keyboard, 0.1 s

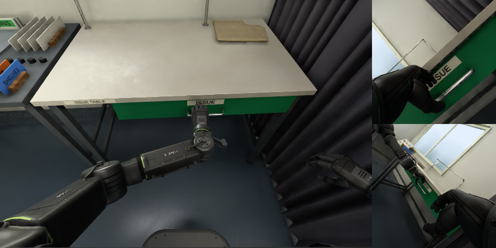R 391 493 197, -27 86 43, -55 -50 66, 34, tips 13 16 104, 17 63 106, 3 63 105, -10 63 102, -23 64 92. L 66 547 458, 0 73 68, 0 68 -73, 42, tips 12 -12 104, 18 -66 105, 3 -67 106, -11 -67 102, -23 -69 92. Base. Head 0 53. Camera 1254, 0 80 60, 100 0 0

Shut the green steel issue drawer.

R> x1 L> a3 r7 s9 x1
